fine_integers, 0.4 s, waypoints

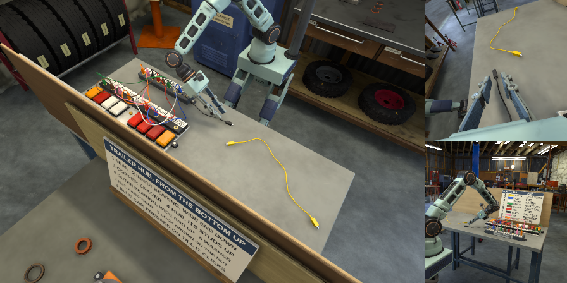R 531 53 52, -2 79 -62, 100 3 0, 28. Base. Camera 1159 420 836, -50 -31 -81, -56 83 3
53051,5262,5194,-16518,-17036,-8033,2771,0,0,0

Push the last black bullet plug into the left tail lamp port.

52629,8757,2371,-16061,-17278,-7774,2768,15,9,1
